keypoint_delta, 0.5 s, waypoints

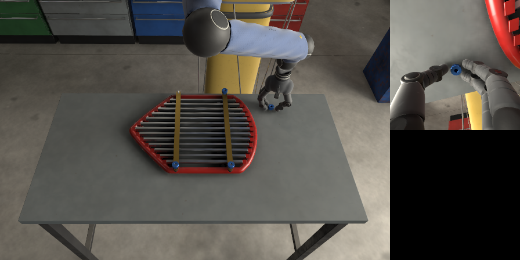R 351 1007 864, 0 100 0, -93 0 36, 29, tips 0 -26 176, 15 25 178, -15 25 178. Base. Camera 1881, 1 81 59, 100 -1 0

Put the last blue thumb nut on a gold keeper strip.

R499501500488500505512499496t500507501i500493500m500493501 B500500500
